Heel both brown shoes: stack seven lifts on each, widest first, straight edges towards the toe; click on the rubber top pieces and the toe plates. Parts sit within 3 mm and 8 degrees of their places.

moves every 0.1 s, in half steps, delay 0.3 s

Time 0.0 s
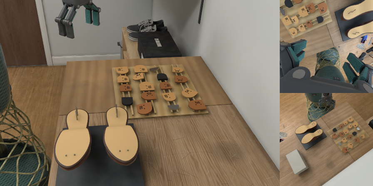C535 R457585456500600500450500413112e367494385

hold
B501500504
B502500515
B504500530
R502500504 B506500544
B508500555
B509501564
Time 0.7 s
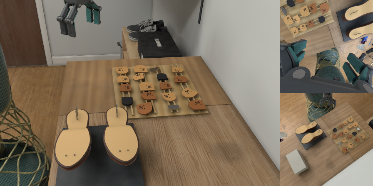C535 R458585460500600500453501412112e369494385

R500500502 B509501570
B510501571
R498500502 B510501569
B509501564
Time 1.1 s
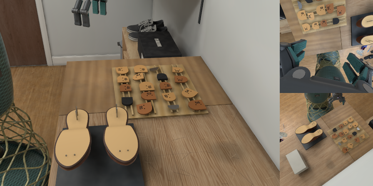C535 R463585483500600500469500405112e387494392

B508501556
B506500546
R500500498 B505500533
B503500519
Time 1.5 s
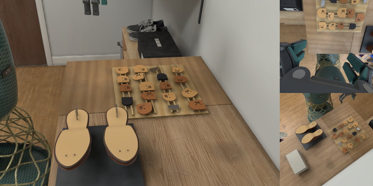C535 R463585510500600500489500401112e407494406

hold
R500498496
hold
hold
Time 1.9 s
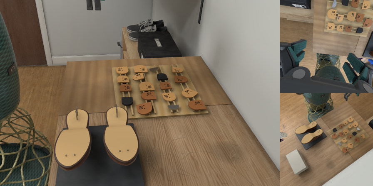C535 R462585520500600500498500400112e416494414

hold
hold
R504506496
R512514491500500500460
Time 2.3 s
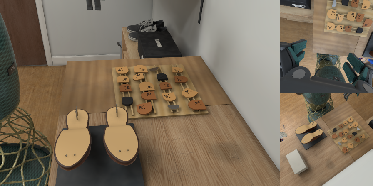C535 R462585520500600500498500400112e416494414

R521526487500498500460
R531536479500494500460
R543550470500480500474
R554562463500466500500e561544467
R560570459500456500500e572556461
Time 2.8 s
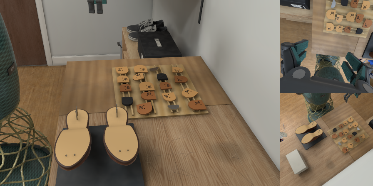C535 R465590517500600500499500400083e420496412

R562574457500448500500e570562459
R562574457500446500500e566564459
R562574459500446498500e564566459
R562574459500444498500
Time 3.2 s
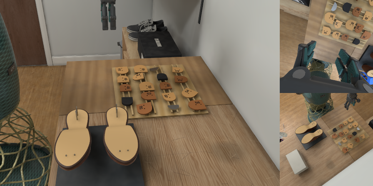C535 R475602510500600500522500402071e430504406

R562574457500444500500
R562574457500446500500
R560572459500446498500e546572464
R554566463500444498500
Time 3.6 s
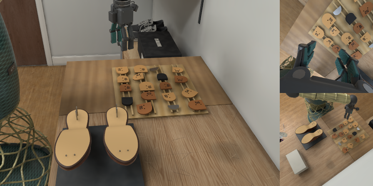C535 R489618500500600500560500420071e445519397

R550558466500444500500
R543548472500446500500
R535542476500446498500e523552475
R527534481500448498500e519548477
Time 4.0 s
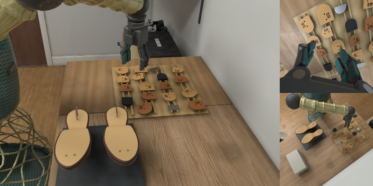C535 R503634491500600500588500452071e455535389

R521526485500452500500
R514516491500464500500
R508508496500478498500
R504504498500488498500
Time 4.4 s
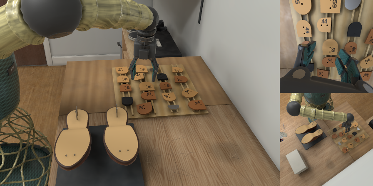C535 R511644485500600500600500492071e460546384

hold
R500500500
hold
R500500500
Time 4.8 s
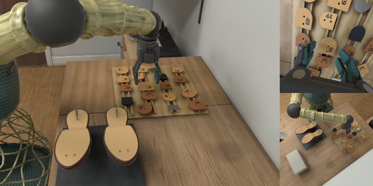C535 R513646484500600500599500512071e462549383

R502510498
R502520496500498500500
R502528496e508520494
R504530496500498500500
R502524496500498500500
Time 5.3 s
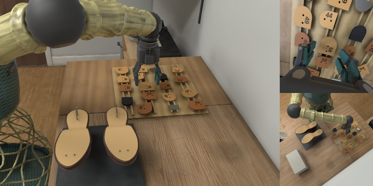C535 R513648483500600500599500512071e462550383

R500516500
hold
hold
R500498500500500500478
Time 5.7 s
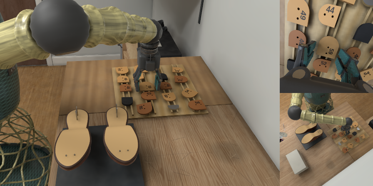C535 R514654482500600500599500514071e463553382

hold
hold
hold
hold
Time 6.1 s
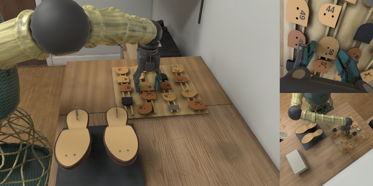C535 R514654482500600500599500514066e464554382

hold
R498492500
R498482500
R494466494
R487454483
R474448463e472476453
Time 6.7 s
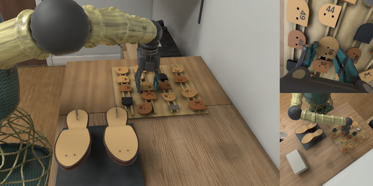C535 R514653482500600500599500514058e463553382

R461446446
R453448430
R447448426e444474420
R444448424e442480419
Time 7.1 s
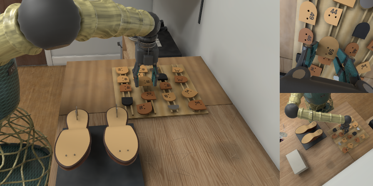C535 R509643477500600500599500514058e456547373

R444448422e438482419
R444448424
R444448424
R444450422e428494423
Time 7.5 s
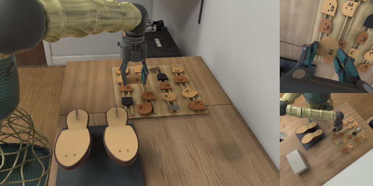C535 R499633463501600500599499514058e447542360

R444456420e428504421
R442468419e426512421
R440480417
R440490417
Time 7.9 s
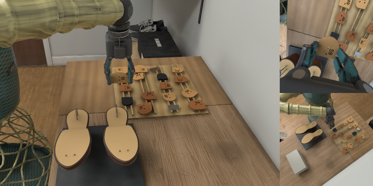C535 R487622446501600500599499514058e431540342

R444496420
R449500430e435540437
R455502440
R462502448
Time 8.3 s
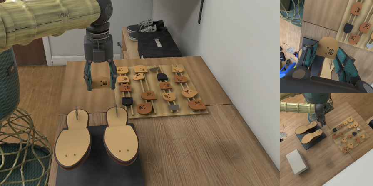C535 R473617428501600501599499514058e413543325

R468504455
R474506465
R483508475
R489508486
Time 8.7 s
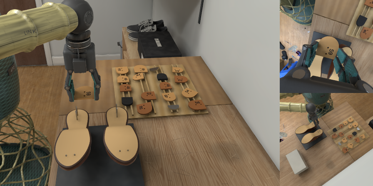C535 R463617414500600501599500514058e399552312

R494506494500498500500
hold
R500500500
hold
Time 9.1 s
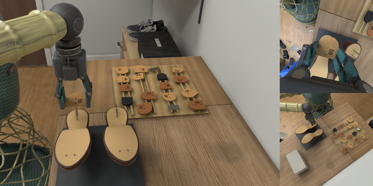C535 R459619408500600500599500514058e393557307

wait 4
R500500502
hold
hold
R500506500
R498514500
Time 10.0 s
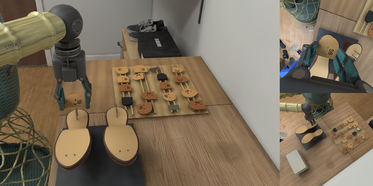C535 R459619408500600500599500515058e393557307

R498518500500502500500
R500518500
R500514500
R500512502
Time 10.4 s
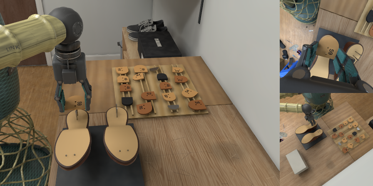C535 R459621408500600500599500515058e393558307

R498516502
R498524500e506512498
R500528500e508516498
R500530500
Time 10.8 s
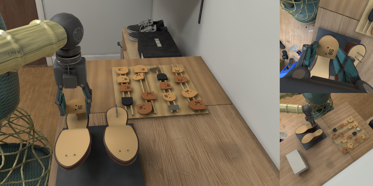C535 R459624408500600500599500514058e394558307

R500526502
R500518502
hold
R498502500
